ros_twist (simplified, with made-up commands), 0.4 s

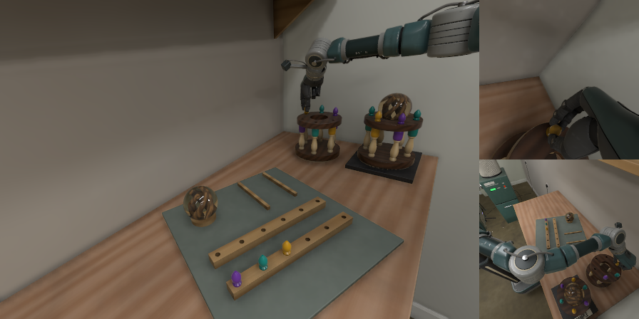R 648 -569 180, 0 -1 -100, 53 -85 1, 9, tips 15 32 124, 23 56 126, 5 56 125, -10 43 56, -22 42 51. Base. Camera 300 300 421, 57 -70 -44, -80 -60 -9

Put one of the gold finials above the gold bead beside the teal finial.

twist: {linear: {x: 0.001, y: -0.001, z: -0.009}, angular: {x: 0.00, y: 0.00, z: 0.00}}
gripper: {position: 0.000}
thumb: {thumb_x: 0.000, thumb_y: 0.000, thumb_z: 0.000}
index: {index_x: 0.000, index_y: 0.000, index_z: 0.000}
middle: {middle_x: 0.000, middle_y: 0.000, middle_z: 0.000}
ring: {ring_x: 0.000, ring_y: 0.000, ring_z: 0.000}
little: {little_x: 0.000, little_y: 0.000, little_z: 0.000}
cmd_vel: {linear: {x: 0.000, y: 0.000}, angular: {z: 0.000}}
